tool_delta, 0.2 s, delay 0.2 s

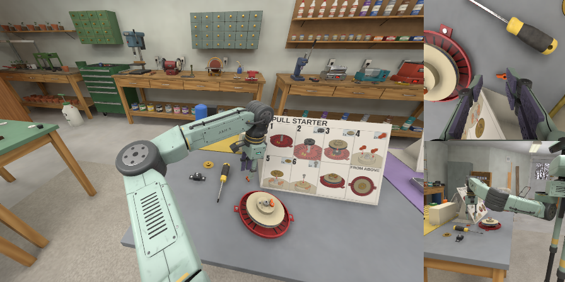R 147 433 437, 0 100 -1, -23 1 97, 40. Base. Camera 510, 0 55 83, 100 0 0

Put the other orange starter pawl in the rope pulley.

R494519523499500493499 B500500500
